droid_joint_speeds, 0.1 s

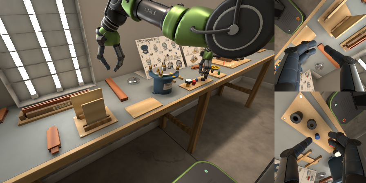R joints 12 -11 91 -9 -48 -149, 422 -282 76, -3 19 -98, -80 58 14, 41, tips 0 -30 146, 12 28 147, -12 28 147. L joints 11 -6 114 -20 -73 -149, 463 333 243, 0 0 -100, 75 67 0, 19, tips 0 18 145, 12 -18 147, -12 -17 147. Torso joints 835. Base. Camera -44 535 428, 73 -46 -50, -55 -83 -4

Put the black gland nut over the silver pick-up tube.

[-0.07, -0.01, -0.05, -0.34, 0.15, -0.03, 0.68, 0.000, 0.000, 0.000, 0.000, 0.000, 0.000, 0.000, 0.000, 0.000, 0.00, 0.00, 0.00, 0.00, 0.00, 0.00, 0.85, 0.000, 0.000, 0.000, 0.000, 0.000, 0.000, 0.000, 0.000, 0.000, 0.000, 0.000, 0.000, 0.00]
